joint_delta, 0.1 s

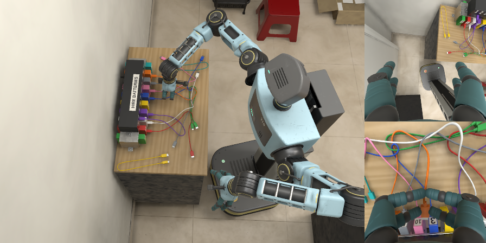R joints 50 76 -66 111 75 -79 -33, 413 -352 884, 2 -1 -100, 37 93 0, 0, tips 19 -5 108, 19 7 108, -19 13 108, -19 -14 107. L joints 24 140 0 140 -35 53 -71, 344 228 1154, 29 -21 -93, -21 -97 15, 112, tips 19 66 131, 19 -66 131, -19 -66 131, -19 66 131. Torso joints 729. Base. Camera 522 477 2435, -8 -39 -92, -97 22 -1

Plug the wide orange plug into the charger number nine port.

R502579522472556519357500t500505497i500492495m500493496r500506497 L498500501499500499500500 B500500500
